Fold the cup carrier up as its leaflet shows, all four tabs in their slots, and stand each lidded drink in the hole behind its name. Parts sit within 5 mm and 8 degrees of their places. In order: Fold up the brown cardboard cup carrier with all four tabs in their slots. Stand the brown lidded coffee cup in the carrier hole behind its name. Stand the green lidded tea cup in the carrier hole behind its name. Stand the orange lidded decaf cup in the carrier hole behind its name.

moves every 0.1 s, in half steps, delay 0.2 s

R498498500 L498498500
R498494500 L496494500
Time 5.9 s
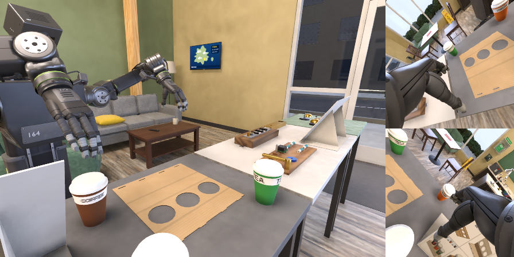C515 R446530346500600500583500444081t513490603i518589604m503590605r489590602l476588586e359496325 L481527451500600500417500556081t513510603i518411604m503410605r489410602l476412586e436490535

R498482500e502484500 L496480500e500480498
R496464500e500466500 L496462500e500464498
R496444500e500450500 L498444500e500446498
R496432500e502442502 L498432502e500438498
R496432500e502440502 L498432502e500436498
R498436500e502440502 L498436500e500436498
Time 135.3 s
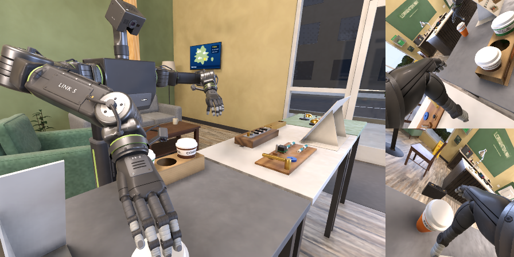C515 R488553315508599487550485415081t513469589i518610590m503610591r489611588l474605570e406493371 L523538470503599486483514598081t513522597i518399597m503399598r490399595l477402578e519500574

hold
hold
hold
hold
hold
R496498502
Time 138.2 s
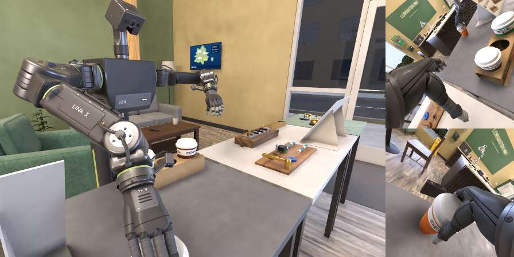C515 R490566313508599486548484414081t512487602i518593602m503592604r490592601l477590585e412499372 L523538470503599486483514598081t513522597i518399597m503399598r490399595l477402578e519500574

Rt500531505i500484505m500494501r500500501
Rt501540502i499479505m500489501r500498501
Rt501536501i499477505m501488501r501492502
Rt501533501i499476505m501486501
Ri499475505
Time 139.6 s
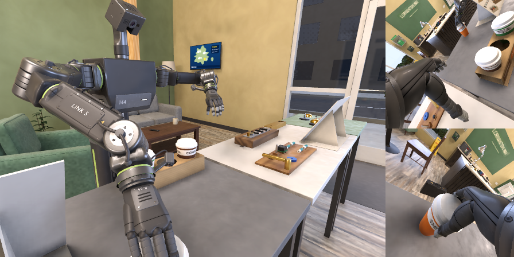C515 R489565313508599486548484414081t513494604i518592603m503591604r489587602l476586587e411499372 L523538470502599486483514598081t513522597i518399597m503399598r490399595l477402578e519500574

hold
R498492502
hold
hold
hold
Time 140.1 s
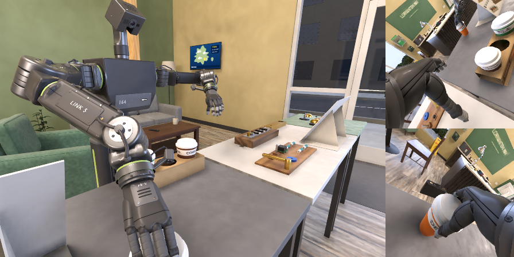C515 R489563313508599486548484414081t513494604i518592603m503591604r489587602l476586587e411498372 L523538470503599486483514598081t513522597i518399597m503399598r490399595l477402578e519500574

hold
hold
R498496504
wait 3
R500494532498498500500t499531501i497476504r502492502
R504494564498496500500e482484497 Le502500498
R506494595498494500500e474480494
R508494611500492498500e478482495
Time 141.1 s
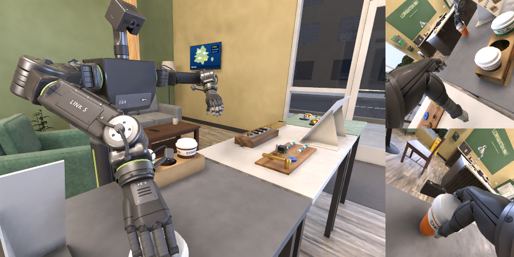C515 R489563314508599486548484414081t512494604i518592603m503591604r489587602l476586587e410498372 L523538470503599486483514598081t513522597i518399597m503399598r490399595l477402578e519500574

R508494619500492498500e478484497
R510494621500492498500
R510494621500492498500
R510494621500492498500i498478504m502487501r502494501
R510494623502492498500
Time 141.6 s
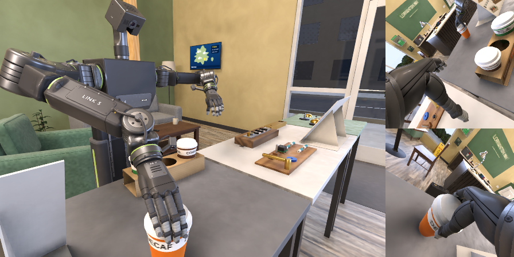C515 R491563333509598485552482416081t512493604i518591603m503590605r489587603l476586587e405494371 L523538470502599486483514598081t513522597i518399597m503399598r490399595l477402578e519500574

R510494623502490500500e516492503
R510494623500490500500
R510494623500492500500
R510496623500492498500
R510496621500492498500e539500509
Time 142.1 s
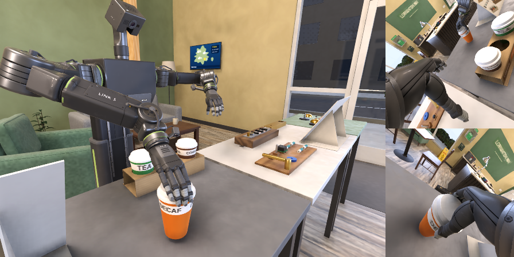C515 R493562357511598486556482419081t512493604i518591603m503590605r489587603l476586587e405493371 L523538470502599486483514598081t513522597i518399597m503399598r490399595l477402578e519500574

R510496621500492498500e547498511
R510494621500492500500
R510494621500492500500e561494518
R510496621500490500500e572482527
R508496615e576466531
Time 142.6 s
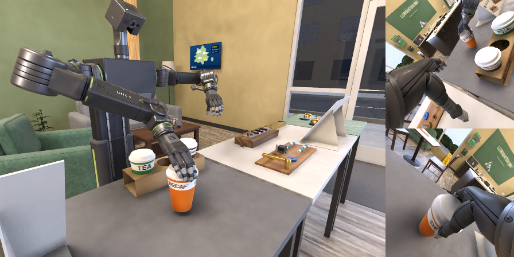C515 R495562380513598486560481422081t512493604i518591603m503590605r490587603l476586587e412493373 L523538470503599486483514598081t513522597i518399597m503399598r490399595l477402578e519499574

R507496605500492498500e579456540
R503494572e556462530
Re535476520
R497496516
R496498504
